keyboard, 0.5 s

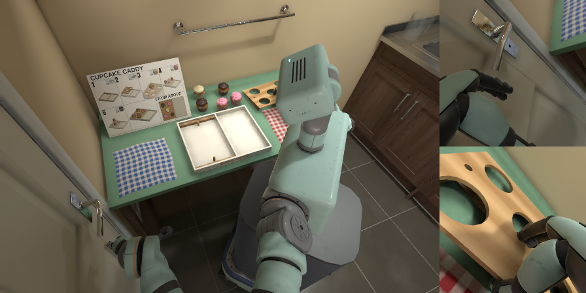R 340 894 1045, 1 100 0, -41 0 91, 40, tips 13 15 104, 18 70 105, 4 65 104. L -230 702 181, 0 100 0, 91 0 -41, 81, tips 13 10 103, 18 -89 104, 3 -90 105. Base. Camera 1717, 1 78 62, 100 -2 0

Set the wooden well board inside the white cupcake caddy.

R> r17 x15 index -1 2 0
